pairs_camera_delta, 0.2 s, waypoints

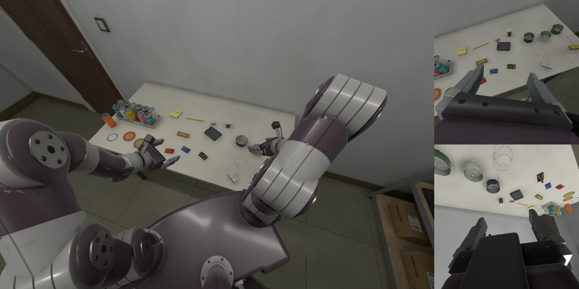R 202 1 724, -31 -7 95, -89 38 -26, 94. L -208 24 656, 41 -21 89, 71 69 -16, 94. Camera 1703, 0 -55 -84

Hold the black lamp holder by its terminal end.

R: position x=+0 y=+0 z=+0 | L: position x=+0 y=+0 z=+0
